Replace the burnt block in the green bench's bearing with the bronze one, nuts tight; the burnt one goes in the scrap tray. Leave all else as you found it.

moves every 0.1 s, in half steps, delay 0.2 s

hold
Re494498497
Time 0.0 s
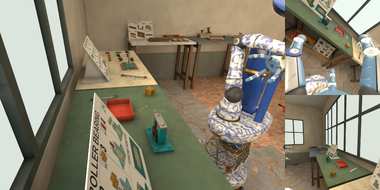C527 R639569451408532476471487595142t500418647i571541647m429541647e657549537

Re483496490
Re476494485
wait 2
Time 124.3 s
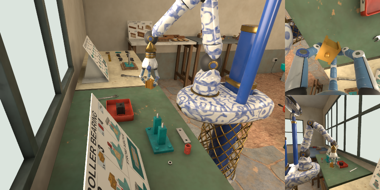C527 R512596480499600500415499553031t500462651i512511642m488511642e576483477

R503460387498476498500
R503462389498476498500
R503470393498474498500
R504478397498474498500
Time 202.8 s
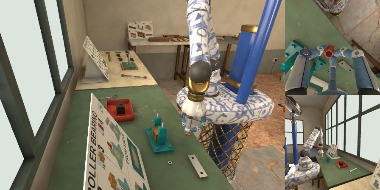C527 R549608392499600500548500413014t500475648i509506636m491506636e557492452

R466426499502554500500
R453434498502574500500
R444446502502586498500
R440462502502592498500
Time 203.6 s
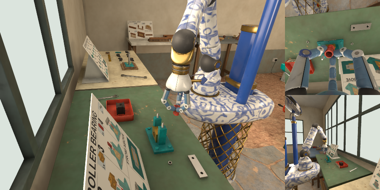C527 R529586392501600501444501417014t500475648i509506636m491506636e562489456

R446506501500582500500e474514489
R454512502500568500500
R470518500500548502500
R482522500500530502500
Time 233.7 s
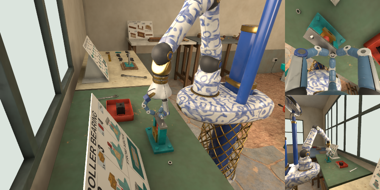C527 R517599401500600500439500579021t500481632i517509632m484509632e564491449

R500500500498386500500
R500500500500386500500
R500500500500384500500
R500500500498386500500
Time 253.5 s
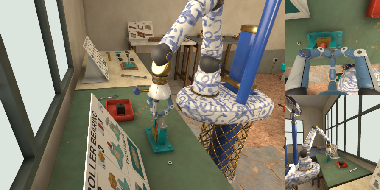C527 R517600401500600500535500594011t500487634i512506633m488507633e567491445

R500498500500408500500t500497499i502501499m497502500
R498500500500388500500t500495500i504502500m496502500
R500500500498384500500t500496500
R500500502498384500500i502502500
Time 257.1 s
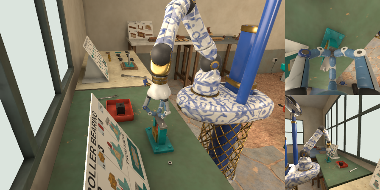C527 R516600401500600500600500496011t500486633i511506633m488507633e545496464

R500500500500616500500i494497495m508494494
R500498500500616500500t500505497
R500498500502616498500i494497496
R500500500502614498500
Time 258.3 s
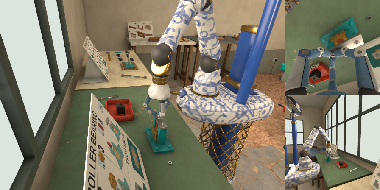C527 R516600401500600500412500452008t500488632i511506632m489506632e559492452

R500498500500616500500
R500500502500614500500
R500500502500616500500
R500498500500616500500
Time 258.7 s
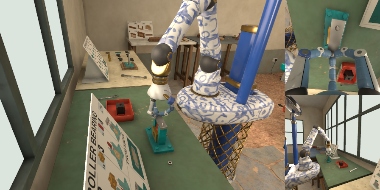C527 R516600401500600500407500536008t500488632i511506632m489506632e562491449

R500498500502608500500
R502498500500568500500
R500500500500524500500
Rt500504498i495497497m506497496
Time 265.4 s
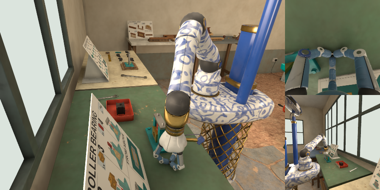C527 R526625362500600500446500416008t500488632i510506632m489506632e547516425

R500446500
R500432502500496500500
R499426504500482500500
R497428508500466500500
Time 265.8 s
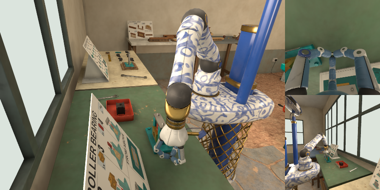C527 R526616362500600500446500416008t500488632i510506632m489506632e549510428

R496438515500444500500
R495448519500426500500
R493456523500414500500
R491462525500406500500
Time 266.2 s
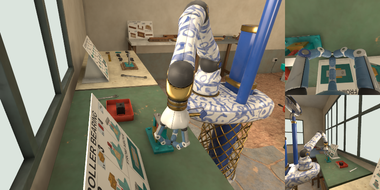C527 R525600365499600500483499401008t500488632i510506632m489506632e550505436

R492468527500404500500
R492476527500406500500
R492484529500404500500
R492490531500404500500
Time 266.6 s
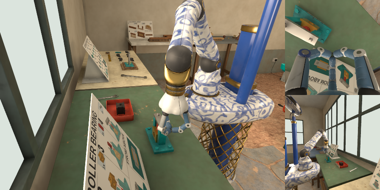C527 R523593370500600500544500410008t500488632i510506632m489506632e547502443

R492494531500404500500
R490496532500406500500e475504538
R490496534500406500500
R490496534498408500500
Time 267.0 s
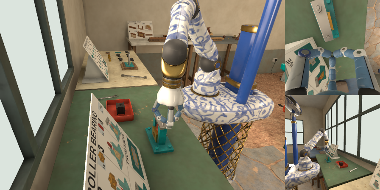C527 R522591377500600500592500462008t500488632i510506632m489506632e543502451

R494502529498418500500
R495508523500432500500
R496512515500454500500
R497514508500472500500
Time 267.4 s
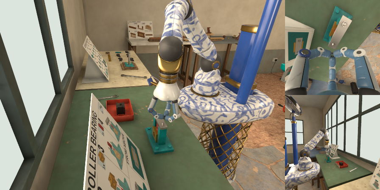C527 R520592384500600500595500530008t500488632i510506632m489506632e539503458

R499510504500488500500
R500508502
hold
R500500500500500500500
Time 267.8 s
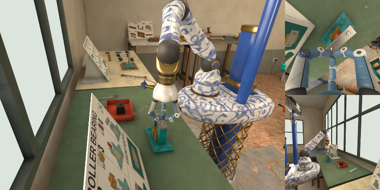C527 R519594385500600500590500543008t500488632i510506632m489506632e537504459

R500500500
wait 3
R500502500
R500506500
R500508498
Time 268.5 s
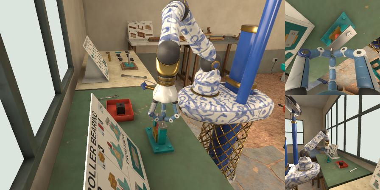C527 R519595385500600500591500542008t500488632i510506632m489506632e537504459

R502510498
R502510500
R500510500
R500508500
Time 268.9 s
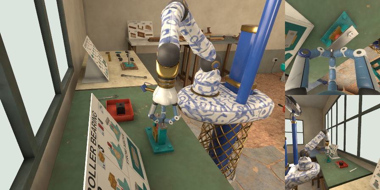C527 R520597385500600500590500543008t500488632i510506632m489506632e536505458

R500508500
hold
R500504500
hold
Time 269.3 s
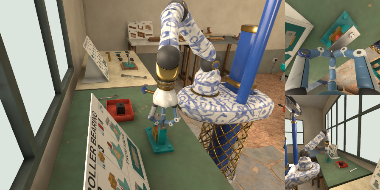C527 R519598385500600500590500543008t500488632i510506632m489506632e536505458

hold
R500500502500546500500
R500500502502592500500
R500502500502610500500
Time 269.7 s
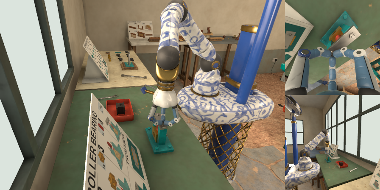C527 R519599385500600500595500530008t500488632i510506632m489506632e537504457

R500502500502610500500
R500502502502612500500i495496496m506497496
R500502502502612498500
R500502502502612498500
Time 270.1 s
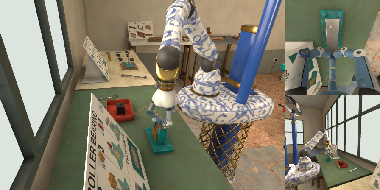C527 R520598385500600500587500451008t500488632i510506632m489506631e543500453

R500502502502610500500
R500502502502610500500
R500502502502612500500
R500502502502612500500e516494488
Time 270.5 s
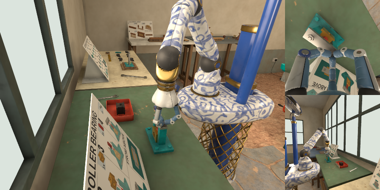C527 R520598385500600500511500401008t500488632i510506632m489506631e549498450

R500502502502610500500
R500502502500612500500
R500502502500612500500
R500502502502610498500
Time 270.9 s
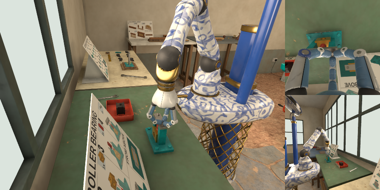C527 R520598385500600500434500425008t500488631i510506632m490507631e553496447

R500502502502612498500
R500504502502610500500
R501504504502610500500
R501504504502612500500
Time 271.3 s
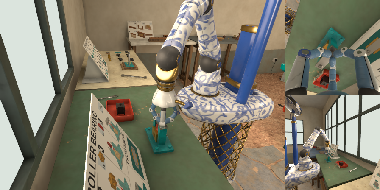C527 R520598385500600500400500498008t500488632i510506632m490506631e558496444

R500504502502610500500
R502504502502610500500
R502504502500610500500
R502504502500612500500
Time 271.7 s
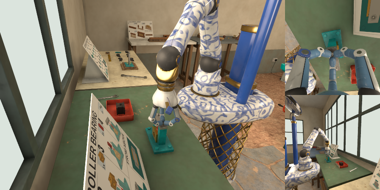C527 R520599385500600500424500565008t500488631i510506632m490506631e562495440

R502504502502610500500
R502504502502612500500
R500504502502602500500
R500502502500564500500
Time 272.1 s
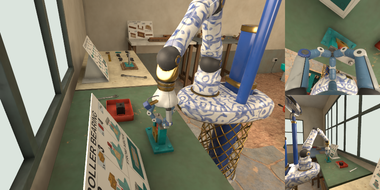C527 R520599385500600500497500600008t500488631i510505632m490506631e566495438

R500502502500524500500
hold
hold
R500504502500498500500t500503499i496497497m504498498
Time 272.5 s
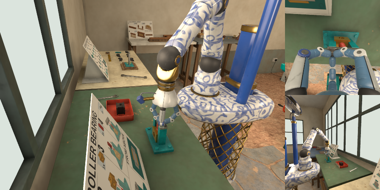C527 R520599385500600500526500597008t500488632i510505632m490506631e567495437

R500504502500496500500t500501499i498499499m501499499
R500504502502494500500t500499500i501500500m499500500
R500504502502488500500t500499500i501501500m499501500
R502502500500450500500t500498500i502502500m498502500
R500502500498406500500t500497500i503502500m497502500
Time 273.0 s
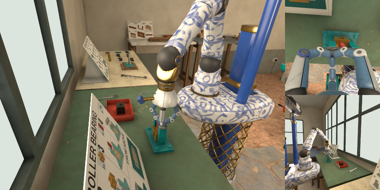C527 R520599385500600500523500597008t500487631i510505631m489506631e567495437

R500502500498386500500t500496500i504502500m497502500
R500500500500386500500t500496500i504501500
R500498500500386500500t500498501i503501501m498501501
R500500500498386500500i502501501m498501501e476502519
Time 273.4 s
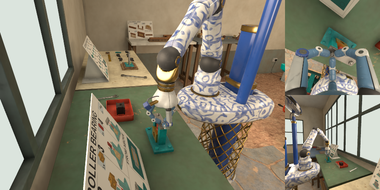C527 R520599385500600500456500590016t500483631i514508631m486508631e564495439

R500500500498384500500i501501501
R498500500498384500500
R500500500498386500500m499501501
R500500500500386500500i500501500
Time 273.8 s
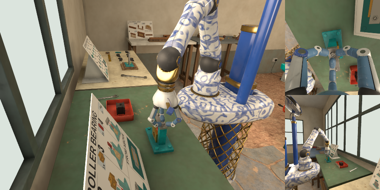C527 R520599385500600500403500525020t500481632i516509632m484509632e559496443

R500500500500384500500
R500500500498386500500
R500500500498386500500
R500498500500386500500
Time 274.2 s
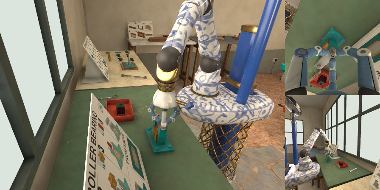C527 R520599385500600500419500442021t500481632i516509632m484510633e555496446

R500500500500384500500
R500500500498384500500
R500500500498386500500
R500500500498386500500
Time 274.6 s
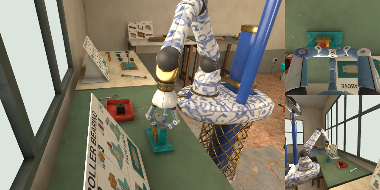C527 R520599385500600500491500400021t500481632i516510632m484510633e550498449

R500500500498386500500
R500500502498386500500
R500500500498386502500e466516521
R500500500498384502500
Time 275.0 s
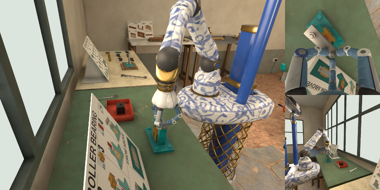C527 R520599385500600500570500429021t500481632i516510632m484510633e544500453

R500500500498386500500
R500500500498392500500
R500500500500432500500
R500500502500476500500
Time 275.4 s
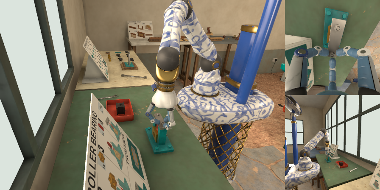C527 R519599385500600500600500507021t500482632i516510632m484510633e537504457

hold
hold
R500500500500502500500t500503500i498499500m502498500
R500500500500504500500t500505500i496497500m504497500
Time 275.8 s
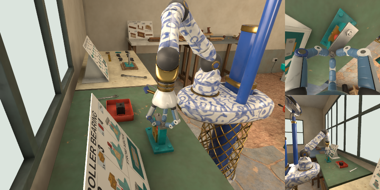C527 R520599385500600500596500527021t500482632i516510632m484510633e536505457

R500500500500504500500m504497500
R500500500500504500500t500504500i496497500m505498500
R500500500500504500500t500501500i496498500m505498500
R500498500500512500500t500498500i496498500m501500500
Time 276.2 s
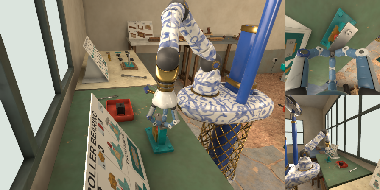C527 R519599385500600500597500524013t500486632i513507632m487507633e537505457

R500500500502550500500t500501499i499499499m502499498
R500500500502592500500t500503498i496498496m505497496
R500500500502612500500t500505497i494497495m507495495
R500500500502614500500t500505497i493497495m507495495
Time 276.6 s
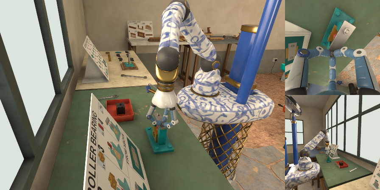C527 R519599385500600500600500498010t500486632i511505633m489507633e540503455

R500500500502616500500
R500498500502614500500t500504498
R500498500502614500500
R500500502500616500500
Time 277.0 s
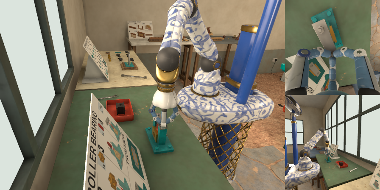C527 R520599385500600500563500423008t500487631i510505632m490507632e546499451

R500500502500616500500
R500500502502616498500
R500500502502614498500
R500500502502614500500
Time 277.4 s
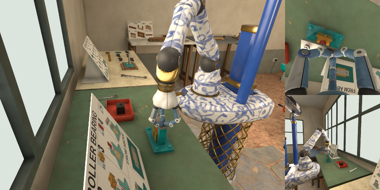C527 R520599385500600500482500402008t500488631i510506632m490507632e552497447

R500500502502614500500e517496490
R500500502502614500500
R500500502502614500500
R502500502502614500500
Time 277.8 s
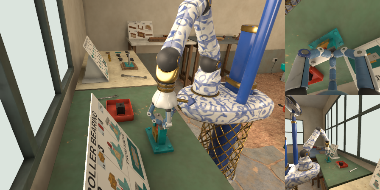C527 R520599385500600500413500450008t500488631i511506632m490507632e556496444

R502500502500614500500
R502500502500614500500
R502500502502616500500
R502500502502616500500
